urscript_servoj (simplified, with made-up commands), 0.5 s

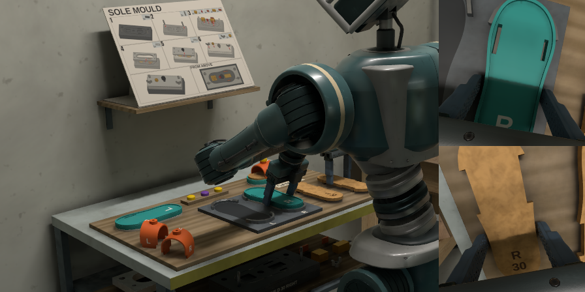R joints 44 56 -54 100 -114 89 -145, 442 -318 36, 0 0 -100, -1 100 0, 66. L joints 59 6 -85 96 -144 93 87, 429 -58 42, 39 0 -92, 1 -100 1, 79. Torso joints 454. Base. Camera -908 1208 661, 76 -60 -25, -63 -77 -4
right: servoj([0.7718, 0.9844, -0.9467, 1.7426, -1.9881, 1.5599, -2.5243])
right: rq_move(101)
left: servoj([1.0344, 0.1049, -1.4877, 1.6764, -2.5054, 1.6184, 1.5142])
left: rq_move(72)
set_torso([0.454])
set_base([0.000, 0.000, 0.0000])

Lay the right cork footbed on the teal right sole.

right: servoj([0.7885, 0.9847, -0.9414, 1.7672, -1.9772, 1.5878, -2.5039])
right: rq_move(130)
left: servoj([1.0500, 0.1083, -1.4729, 1.6948, -2.4897, 1.6389, 1.5126])
left: rq_move(50)
